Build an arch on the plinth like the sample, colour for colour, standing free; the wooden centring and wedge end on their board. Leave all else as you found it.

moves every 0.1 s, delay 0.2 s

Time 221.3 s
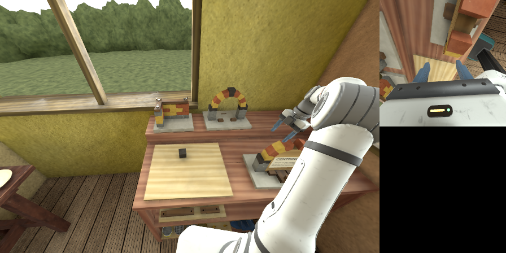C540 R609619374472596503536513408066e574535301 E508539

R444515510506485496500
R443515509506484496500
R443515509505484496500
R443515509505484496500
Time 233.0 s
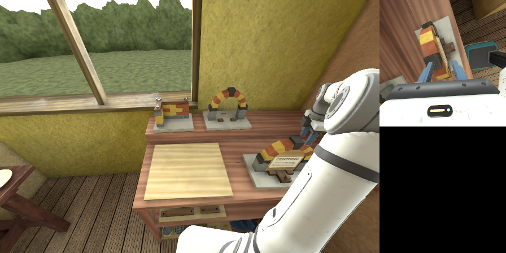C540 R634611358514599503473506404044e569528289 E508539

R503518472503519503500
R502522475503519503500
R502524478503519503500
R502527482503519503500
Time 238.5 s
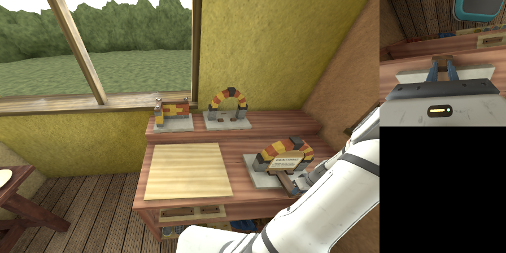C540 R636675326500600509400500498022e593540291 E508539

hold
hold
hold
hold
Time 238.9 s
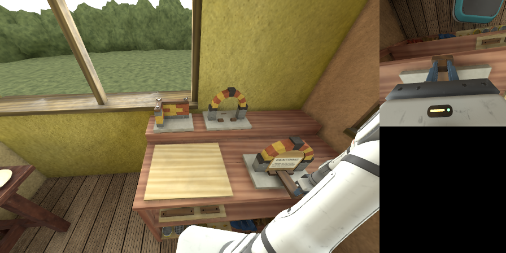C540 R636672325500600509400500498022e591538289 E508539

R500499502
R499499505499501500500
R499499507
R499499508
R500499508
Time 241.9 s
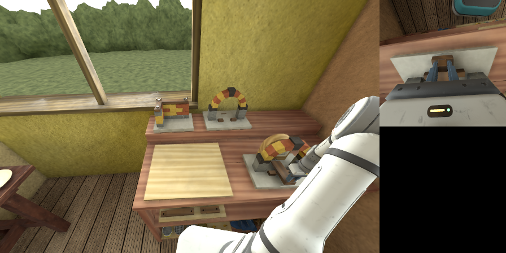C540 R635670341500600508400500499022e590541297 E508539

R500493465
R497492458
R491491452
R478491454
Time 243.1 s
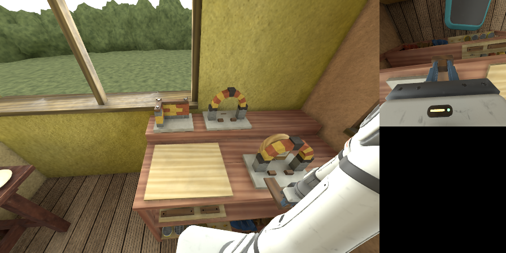C540 R606664311501600507400501498022e570525278 E508539

R451500533500499501500
R453501536
R455501539
R457501542
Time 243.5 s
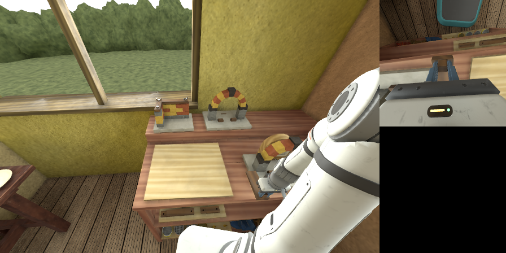C540 R583665324500600507400501497022e559524285 E508539

R459501544
R461501545
R462501546
R462500548
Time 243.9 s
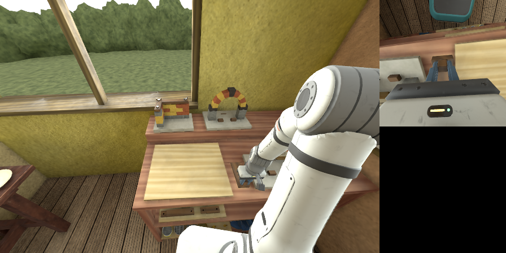C540 R568665338500600507400500497022e554525291 E508539

R463501549
R464502549501499500500
R465504547
R468510542
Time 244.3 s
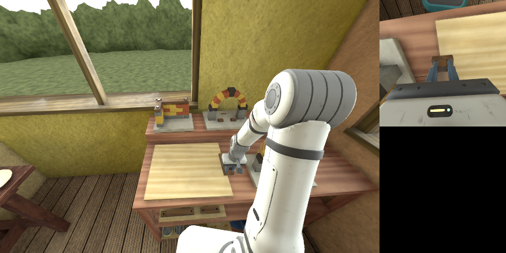C540 R552666356500600507400500497022e547529301 E508539

R473516535
R483517522
R492514511
R498508503
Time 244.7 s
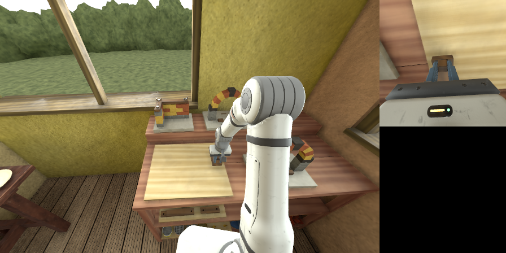C540 R540670372500600507400501496022e541536313 E508539

hold
R500500500
hold
hold
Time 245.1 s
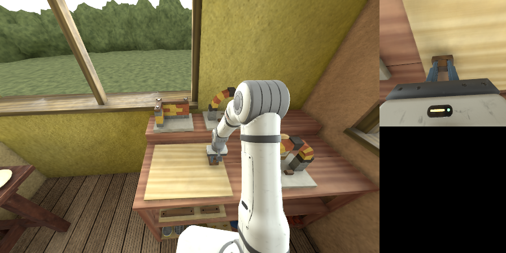C540 R537674375500600507400500496022e540539317 E508539

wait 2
R500503500
R500506500
R500509500
R500509500
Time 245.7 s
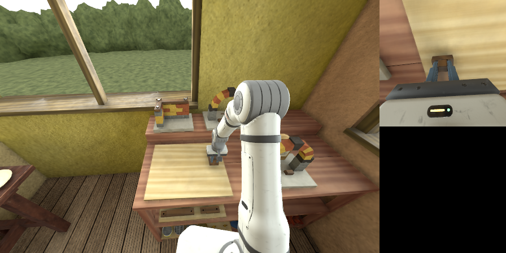C540 R537674375500600507400500496022e540540318 E508539

R500508500
R500506500
hold
hold
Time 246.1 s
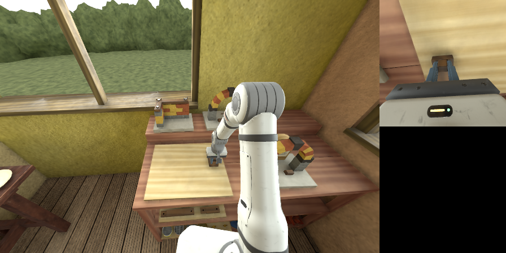C540 R537678375500600507400500496022e540542320 E508539

hold
R500501499498500500517
hold
hold
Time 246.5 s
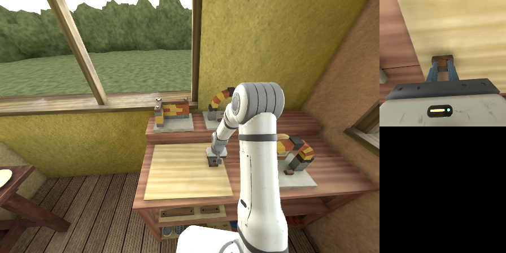C540 R537678375500600509400500496022e540542320 E508539

hold
hold
hold
hold
hold
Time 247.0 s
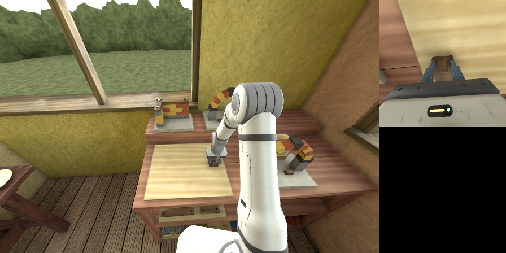C540 R537679375500600507400500496039e540542321 E508539

R500494500
R501486500
R502474500500498500500
R505465501500495500500
R515461507500489499500
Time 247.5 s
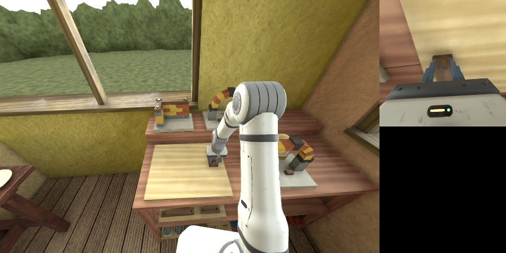C540 R537675375500600507400500496039e540541319 E508539

R525464513499484499521
R534470518499481499500
R538475520499480499500
R540479521499480498500
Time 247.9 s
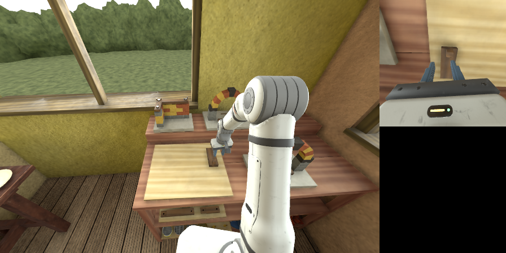C540 R544660379499600506402501479041e543535312 E508539

R541481521499480498500
R541482521499480499500
R542482520500481499500
R543482517500481499500
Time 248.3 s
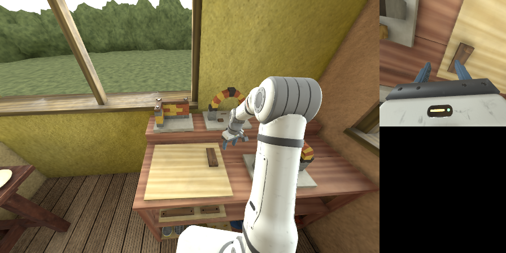C540 R561652387500600505412502453060e549536312 E508539

R544481514500481499500
R545480511499480499500
R546481508499480499500
R546482505499480499500
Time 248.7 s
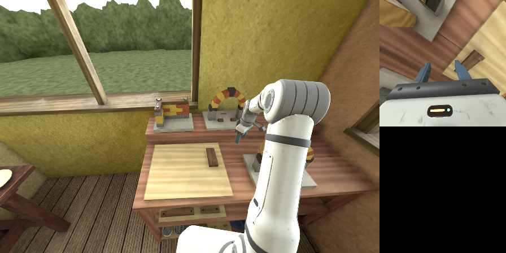C540 R578644394499600504428502431060e557538314 E508539

R546481502500481499500
R546481498500481499500
R546481496500481499500
R546481494499480499500
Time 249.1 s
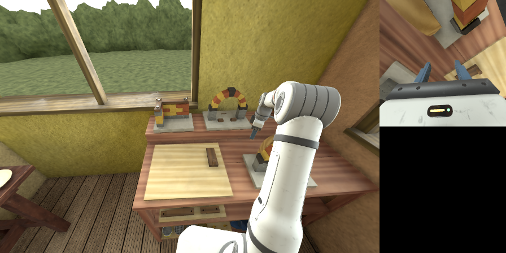C540 R599636395499600503452502412060e567541315 E508539

R546481492499480499500
R546483490499480499500
R546485490499481499500
R544491490499482500500
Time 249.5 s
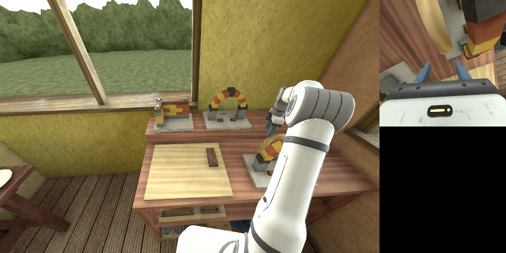C540 R615629393500600502475501403060e572543314 E508539

R540499491500483500500
R527506494500488500500
R513509497500493499500
R503507500
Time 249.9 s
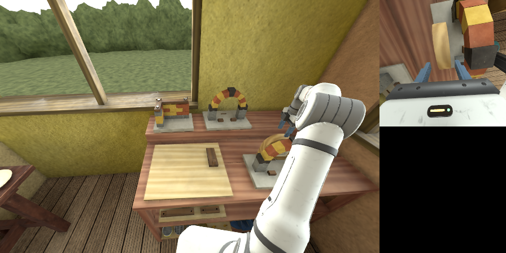C540 R633627389499600501500501400060e582548314 E508539

R501504500
hold
hold
hold
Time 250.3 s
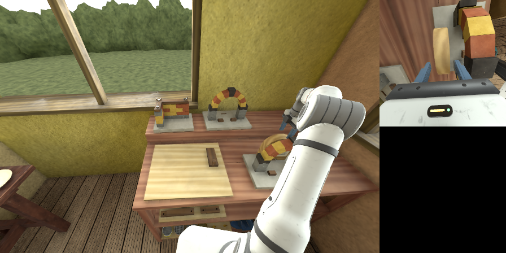C540 R634629389500600500503500400060e583548314 E508539

hold
R500504500500500501500
R500510501499501501500
R501516501
R501518501
R500515500
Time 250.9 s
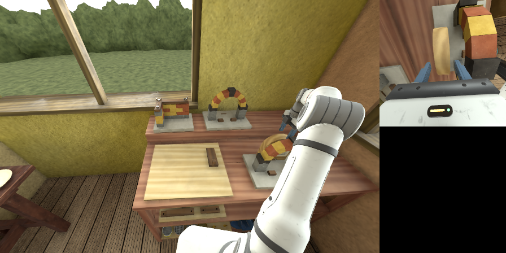C540 R634632389499600500502500400060e584550316 E508539

R500511499500500500460
R500506499500500500460
R500503500500500500460
R500501500501500500460
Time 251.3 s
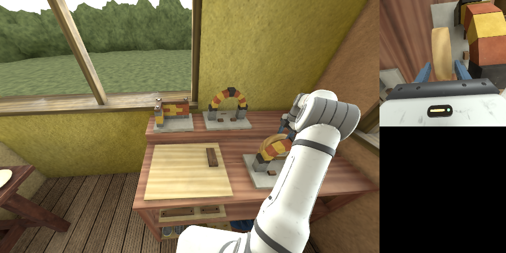C540 R634637389499600499502499400058e584551317 E508539

R500501500500500500490
R500501500500500500490
R500501500500500500490
hold
